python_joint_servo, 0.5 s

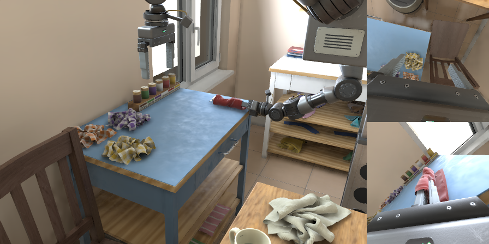R joints -13 1 -4 77 9 26 32, 485 -264 790, 100 -6 0, -5 -88 -48, 8. L joints -40 134 26 112 -57 22 144, 468 426 1137, 0 0 -100, 0 100 0, 110. Torso joints 845. Base. Camera -41 1144 1385, 46 -78 -43, -86 -51 -1
right.servo_j([-0.230, 0.010, -0.077, 1.345, 0.153, 0.449, 0.556])
right.gripper.move(0.008)
left.servo_j([-0.696, 2.346, 0.461, 1.950, -0.993, 0.386, 2.509])
left.gripper.move(0.110)
torso.move(0.845)
base.move(0.000, 0.000, 0.000)

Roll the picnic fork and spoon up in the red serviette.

right.servo_j([-0.229, -0.021, 0.013, 1.343, 0.042, 0.460, 0.854])
right.gripper.move(0.006)
